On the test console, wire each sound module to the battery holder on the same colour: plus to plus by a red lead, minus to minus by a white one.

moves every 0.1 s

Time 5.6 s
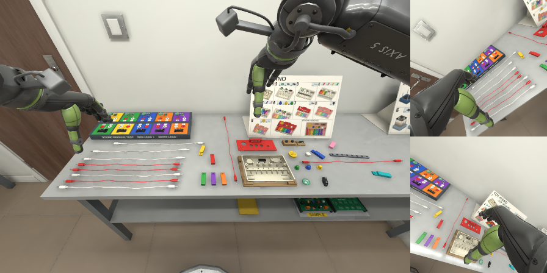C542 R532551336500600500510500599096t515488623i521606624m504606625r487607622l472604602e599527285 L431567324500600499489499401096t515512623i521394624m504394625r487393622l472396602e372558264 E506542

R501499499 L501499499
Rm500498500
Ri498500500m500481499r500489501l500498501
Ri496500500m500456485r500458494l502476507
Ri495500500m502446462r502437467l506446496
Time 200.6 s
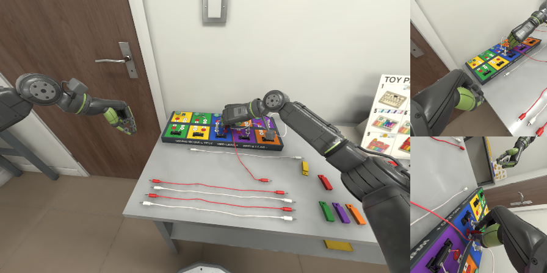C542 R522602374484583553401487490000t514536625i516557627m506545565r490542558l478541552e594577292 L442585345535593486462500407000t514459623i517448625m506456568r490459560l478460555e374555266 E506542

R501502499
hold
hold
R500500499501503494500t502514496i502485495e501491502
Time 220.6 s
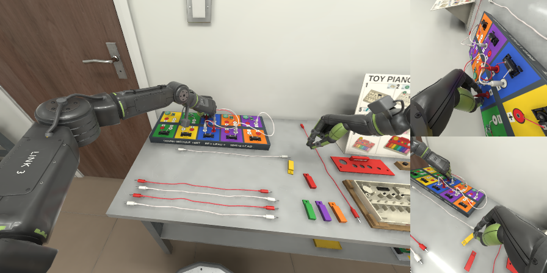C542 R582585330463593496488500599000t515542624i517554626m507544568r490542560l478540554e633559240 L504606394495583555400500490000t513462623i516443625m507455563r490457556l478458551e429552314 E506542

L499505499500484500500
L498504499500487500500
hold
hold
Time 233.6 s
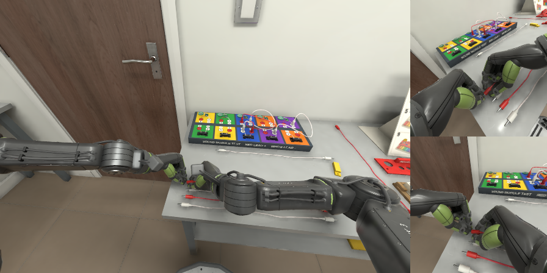C542 R489615317436577508515503599002t516535624i516559625m506544570r490541562l479539556e592588289 L483616319536591481452501412000t516460625i517449625m506457571r490459563l479460557e384548285 E506542

Rt500501500 L501501499r500500498
Rr500500501 L502497499l500500499
Rm500500501l500499501 L502496499
Ri500499500m500500502r500500502
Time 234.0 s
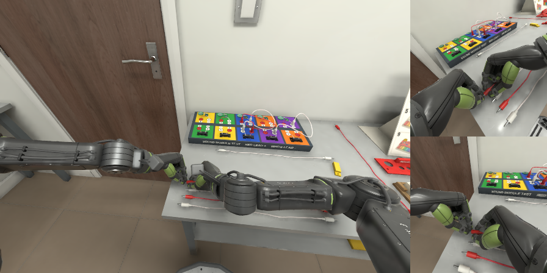C542 R489615317436577507515503599001t516535624i516559625m506543569r490541562l479540556e592588288 L483616319536591481452500412000t515459625i517448626m506457569r490459561l479460555e384548285 E506542

Rl500499502 L501501499
Rt499500500m500500502 L501503499
Rr500500501 L501503499
hold
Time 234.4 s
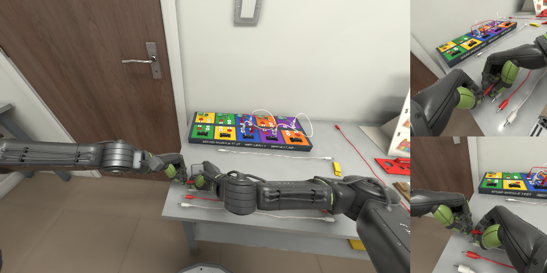C542 R489615317436577508515503599001t515535624i516559625m506543572r490541564l478539558e592588288 L484616319536591481452501412000t515459625i517448625m506457569r490459561l479460555e384549285 E506542

Rm500500501
Rr500500501l501500501
hold
Rt500504499i500496499
Rt500508498i501492497m500500498r500500498l500501498
R501500500t501513496i502488495m500500497r500500497l500500497
Ri502489496m500500497
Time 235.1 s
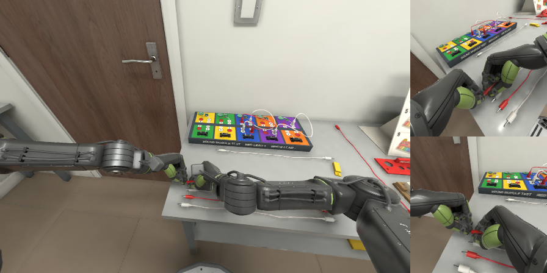C542 R489615317436577507515503599000t516536624i516557625m507544571r490541563l479540557e593588288 L484616319536591481452501412000t515459625i517448626m506457569r490459561l479460555e384549285 E506542

Rm500500497r500500497l501501498
Rt500508498i501493498m500500497l501501498
Rt500504499i501496499m500500497r500500497l500501498
Rt500506498i501495498m500500497r499501498l500500498
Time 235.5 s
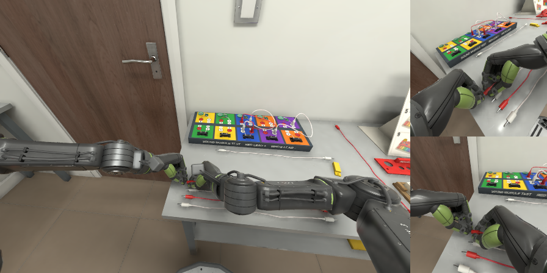C542 R489615317436577507515503599000t516536624i516557625m507544567r491541560l479540554e593588288 L484616319536591481452501412000t515459625i517448626m506457569r490459561l479460555e384549285 E506542

Rt500507498i501493498r499501498l500501498
Rt500505499i500496499m500501498l500501499
Rm500501500r500501499 L501502499
R501499499t500508498i501492498 L497496500t501491497i501509497
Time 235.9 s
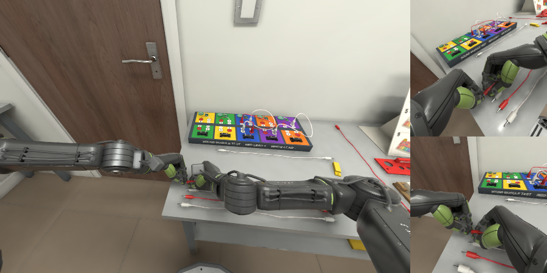C542 R489615317436577507515503599000t516536624i516558625m507545565r490542558l478541552e593588288 L484616319536591481452501412000t515459625i517448626m506457569r490459561l479460555e384549285 E506542

R501498499t500511497i501490497m500500499r500501499 L489483501t501485495i502515495m500499498r500499498l500499499
R501490500t500509497i501491497m500500498l500500499 L480471507t502483493i503517493m500500497l500499498
R500475499t500507498i501493498 L470467515500499500500m500500497r500499497e484495472
R501464501501499499500 L464467522500498500500t503484494m500500497l500499498
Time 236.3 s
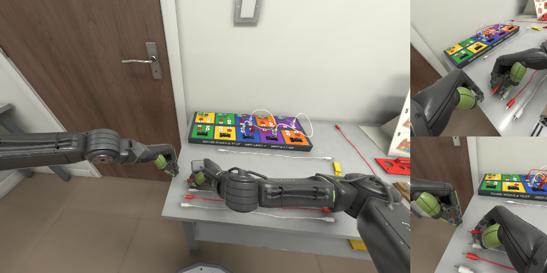C542 R489610317436577507515503599000t515536624i516557625m507545563r490542557l478541552e592586290 L475607322536592481453500412000t514458624i517449625m506456566r490458559l478459553e379546276 E506542

R503460505503495497500m500500501e503470510 L460468526500498501500t503483494r499499498l500499498
R508465513506490494500l501500501 L458469529501498501500m500499498r499499498
R515476523511484489500 L458470530501497501500l500500499
R519486529514479486500 L458470530501497501500t502490497i502509497m500499498r500499498l500499498
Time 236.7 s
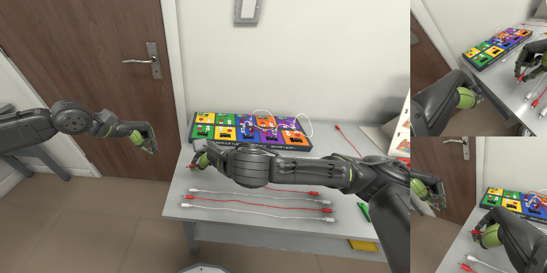C542 R493597322443582506501493600000t515536624i516557626m507545564r490542557l479541552e597573292 L457594335535592483457500410000t514458624i517449625m506455563r490457556l478458551e375547267 E506542

R520491530515477485500 L458469531501497502500t502496498i501504499m500500499r500499499l500500499
R520492530515477485500t501509498i501491497 L465475525t501497498i501504499m500501502r500500502l501501502
R519493529515477485500t501510497i502490496m500500499l500500499 L482487512500499501500t501497498i501503499m500501505r500502504l501502504
R519492529515477485500t501512496i502488496 Lt501496498i501504498r500502504
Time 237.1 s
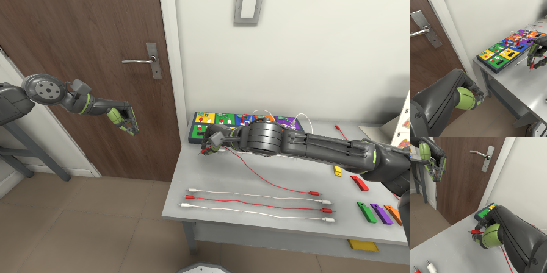C542 R501594335460591509465476590000t515536624i516557625m507545564r490543557l479541552e604563288 L443585345534593485460500408000t514460624i517449626m506456565r490458558l478459553e374546266 E506542

R520493529515477484500t501514495i502487495r500501499e507473497 Lm500500503
R520493529516477484500t502515495i502486495m500500499 Lt501496499i500500499m500500502r500500502l500501501
R519493528516477485500i503485494 Lm500500503r500500502l501501502
R519493528515477485500 Lr500500502
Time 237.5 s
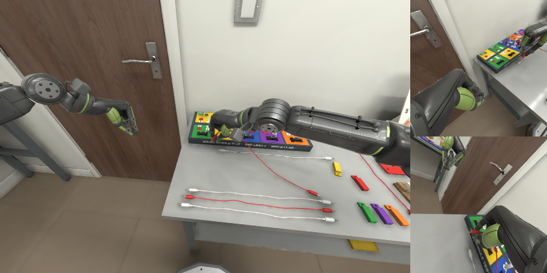C542 R510592349477595520431469566000t514537624i516557625m507545563r490543556l478541551e606553287 L443585345534593485460500408000t514462624i518451625m506456569r490459561l478460555e374546266 E506542

R520494528515477484500 Lt501496498i500499500m500500502r500500502l501500502
R520494527515476484500 Li500498500m500500502
R519494527516476485500 Li500499500l500500501
R520495527516476484500t503516494 Lt500494499i500500499m500501500
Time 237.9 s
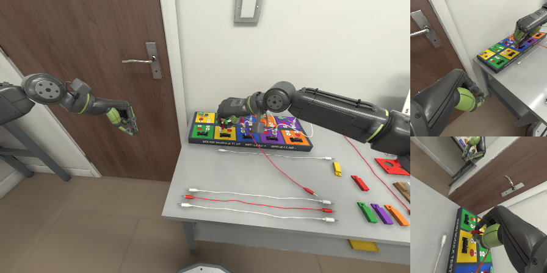C542 R518589362489593535408477532000t514537624i517557625m507545563r490543556l478541551e603552289 L443585345534593485460500408000t514462624i518451625m506456571r490459563l479460557e374546266 E506542

R520496527515477484500 Lm500500498r500500499l500500499
R518500525514478485500 Lr500500498
R516511521512481487500 Lt501496498i500498500r500500499
R512521515509487491500 Lt501497499i500497501m500500501r500500501
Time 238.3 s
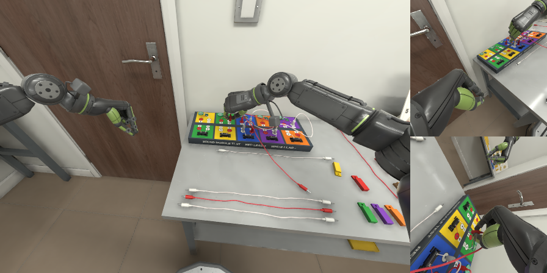C542 R526590373494586551400494499000t515537624i517557625m507545563r490543556l478541551e598556292 L443585345534593485460500408000t514462624i518451625m506456569r490459562l479460556e374546266 E506542

R506527507505494496500t503513496i501488496 Li500498500l500500501
R502524501t502508498i500493498 Lt501495498i501500499
R501512499t502507498i500494498 Lm500500499r500500499l501500500
Rm500500501 Lt501496499i500499500
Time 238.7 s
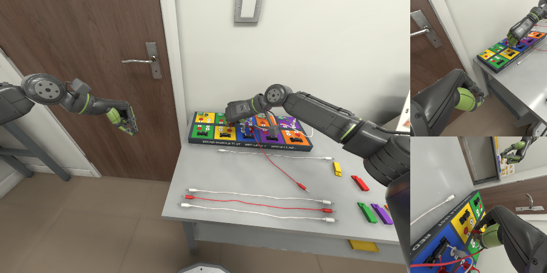C542 R527600375494584554400498493000t515536624i516558626m507545563r490543556l478541551e597562293 L443585345534593485460500408000t514461624i519451625m506456570r490459563l479461557e374546266 E506542

Rt502507498r500499501l500500501 Lt501495499i500499500l500500499
Lm500500499r500500499
Lt501496499l500499499
Li500498500
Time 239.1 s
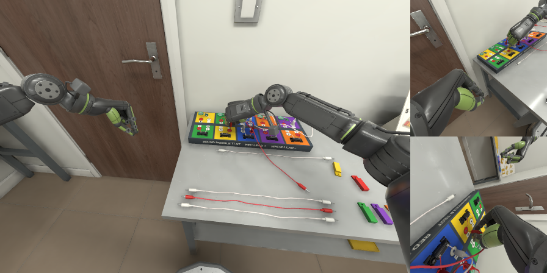C542 R527599376494584554400498493000t516536624i516558626m507545564r490542557l478541552e598561293 L443585345534593485460500408000t514461624i519451625m506456569r490459561l478460556e374546266 E506542

Lt500497498m500500501l501500500
R501499499500499500500 Lr500500501
Lt501496499i500499500
R500500499500500500500 Lt501496499m500500499r500500499
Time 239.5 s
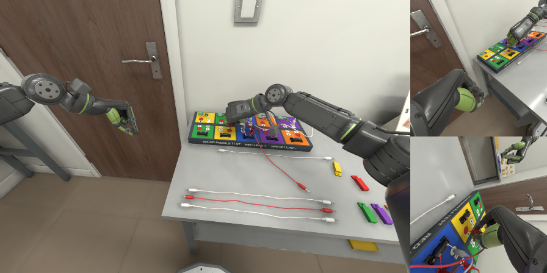C542 R527599376494584554400498493000t516536624i516558626m507545564r490542557l478541552e597562293 L443585345534593485460500408000t514462623i519451625m506456570r490459562l479460556e374546266 E506542

R499502499 Li500499500r500500499
R498504500500501500500 Ll500500499
R499504500
R500503499
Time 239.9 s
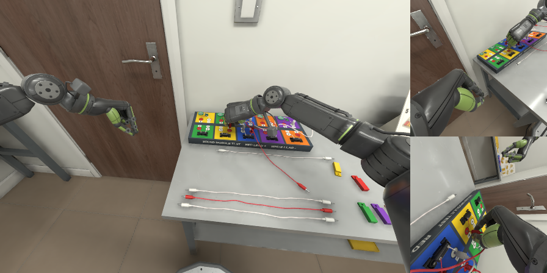C542 R527601376495584554400498494000t516536624i516558626m507545564r490542557l478541552e597562293 L443585345534593485460500408000t514462624i519451625m506456569r490459561l479460555e374546266 E506542

R501502499t500507498m500500501 L501498499
R501501499
R501501499
R501501499
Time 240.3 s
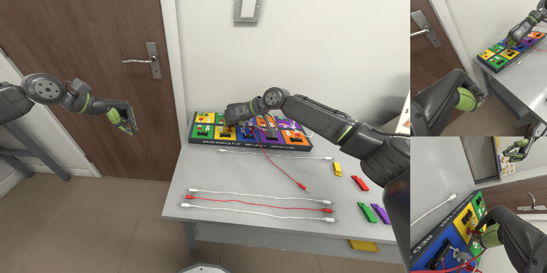C542 R527602376495584554400498494000t515536624i516558626m507545564r490542557l478541552e597563293 L443585345534593485460500408000t514462624i519451625m506456569r490459561l479460555e374546266 E506542

R501501499 Li500498500
R501500499 Li500498500
Li500498500
Li500498500
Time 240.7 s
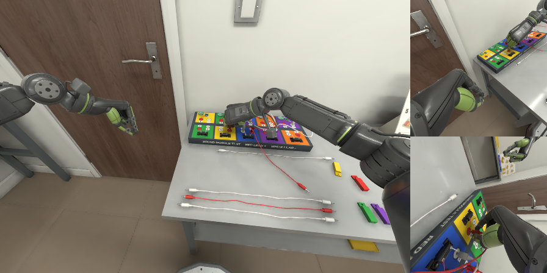C542 R527602376495584554400498494000t515536624i516558626m507545564r490542557l478541552e597563293 L443585345534593485460500408000t514462624i519451625m506456569r490459561l479460555e374546266 E506542

R501500499500501499500t501510497i502490497 Li500498500
R501500499500504499500t501512496i502488496m500500499r500500499e501493500 Lt500496498i500498500
R500500499500507499500t501513496i502487496r500501499l501500499 Li500498500
R501501499500509499500t502515495i502485495 Li500498500
